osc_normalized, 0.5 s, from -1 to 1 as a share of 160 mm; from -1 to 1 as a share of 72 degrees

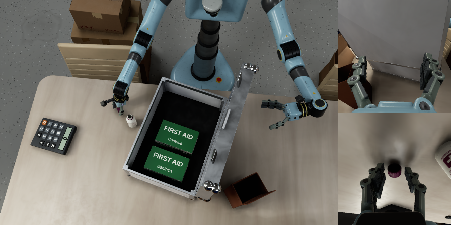R 593 -482 21, 14 -20 -97, 82 57 1, 44. L 675 257 354, 23 -97 -9, -94 -20 -27, 104. Camera 1193 -89 1637, -36 -6 -93, -11 99 -2

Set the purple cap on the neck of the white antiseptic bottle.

[0.006, -0.012, -0.007, 0.128, 0.091, -0.001, 0.15, 0.000, 0.000, 0.000, 0.000, 0.000, 0.000, -1.00]
